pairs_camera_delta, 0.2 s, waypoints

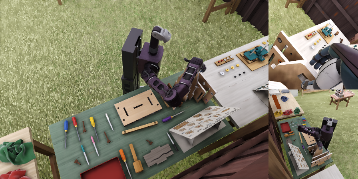R 438 -130 1203, -1 50 87, 79 -52 31, 35, tips 13 15 105, 18 64 105, 3 63 105, -10 64 102, -23 66 92. Base. Camera 1300, 1 -50 -87

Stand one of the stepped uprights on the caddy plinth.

position x=+0 y=+18 z=+31 rotation rx=+0.2 ry=+0.0 rz=+0.0 grip=+1 thumb thumb_x=+0 thumb_y=+0 thumb_z=+0 index index_x=+0 index_y=+1 index_z=+0 middle middle_x=+0 middle_y=+0 middle_z=+0 ring ring_x=+0 ring_y=+0 ring_z=+0 little little_x=+0 little_y=+0 little_z=+0 | base forward=+0 left=+0 turn_left=+0.0
